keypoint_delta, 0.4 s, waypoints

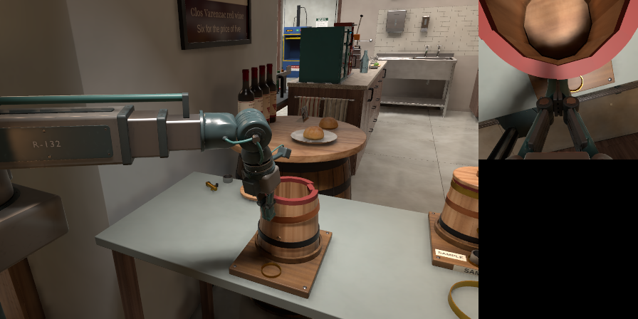R 60 403 688, 17 97 20, 76 0 -65, 0. Base. Camera 557, -1 36 93, 100 2 0

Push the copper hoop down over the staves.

R601486471445500495454501528 B500500500
